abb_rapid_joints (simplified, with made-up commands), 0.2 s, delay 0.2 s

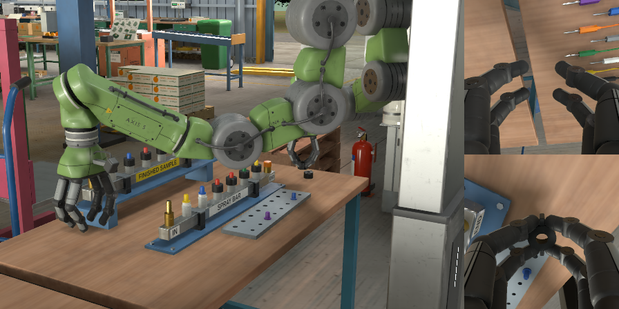R joints 41 -16 65 48 138 120 -111, 395 -469 90, 0 -1 -100, -88 -48 1, 5, tips 19 -10 146, 18 12 146, -18 11 146, -18 -10 145. L joints 41 2 54 61 108 161 -32, 426 494 204, 0 0 -100, 17 99 0, 28, tips 18 22 147, 18 -22 146, -18 -22 147, -18 22 147. Torso joints 794. Base. Camera -379 1342 633, 48 -84 -26, -87 -50 0
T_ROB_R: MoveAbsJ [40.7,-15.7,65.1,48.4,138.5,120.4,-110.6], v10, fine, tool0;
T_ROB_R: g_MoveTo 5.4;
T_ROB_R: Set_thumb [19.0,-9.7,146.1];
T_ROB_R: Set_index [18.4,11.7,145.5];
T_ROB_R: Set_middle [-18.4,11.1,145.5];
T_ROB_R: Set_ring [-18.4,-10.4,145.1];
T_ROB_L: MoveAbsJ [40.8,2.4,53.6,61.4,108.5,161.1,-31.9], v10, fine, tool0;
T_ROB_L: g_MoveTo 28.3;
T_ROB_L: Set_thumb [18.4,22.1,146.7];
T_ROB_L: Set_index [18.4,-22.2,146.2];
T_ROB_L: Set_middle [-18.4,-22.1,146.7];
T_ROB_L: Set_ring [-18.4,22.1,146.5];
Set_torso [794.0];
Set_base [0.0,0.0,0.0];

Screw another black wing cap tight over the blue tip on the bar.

T_ROB_R: MoveAbsJ [25.5,-17.7,72.6,48.5,133.2,129.7,-114.0], v400, fine, tool0;
T_ROB_R: g_MoveTo 0.0;
T_ROB_R: Set_thumb [18.4,-0.1,141.8];
T_ROB_R: Set_index [18.4,-2.0,139.6];
T_ROB_R: Set_middle [-18.4,-2.8,139.4];
T_ROB_R: Set_ring [-18.4,2.0,139.5];
T_ROB_L: g_MoveTo 28.4;
T_ROB_L: Set_thumb [18.4,22.8,147.0];
T_ROB_L: Set_index [18.4,-21.6,146.1];
T_ROB_L: Set_middle [-18.4,-22.1,146.0];
T_ROB_L: Set_ring [-18.4,22.3,145.9];
Set_base [0.0,0.1,0.0];
